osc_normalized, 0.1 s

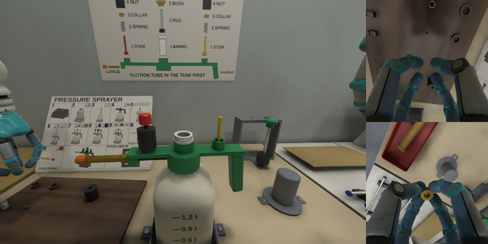R 424 -160 286, -1 0 -100, 97 24 -1, 12, tips 0 -12 123, 12 0 123, 0 13 123, -13 0 123. L 256 482 136, 0 -2 -100, 29 96 -2, 20, tips 0 16 124, 16 0 123, 0 -17 124, -16 0 123. Base. Head 22 17. Camera 163 34 321, 89 35 -30, 37 -93 0

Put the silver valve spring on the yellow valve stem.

[0.000, 0.000, 0.000, 0.000, 0.000, 0.000, 1.00, 0.000, 0.000, 0.000, 0.000, 0.000, 0.000, 0.000, 0.000, 0.000, 0.000, 0.000, 0.000, -0.039, 0.116, -0.073, 0.003, 0.003, 0.056, 0.69, 0.000, 0.000, 0.000, 0.000, 0.000, 0.000, 0.000, 0.000, 0.000, 0.000, 0.000, 0.000, 0.000, 0.000, 0.000, 0.000, 0.000]
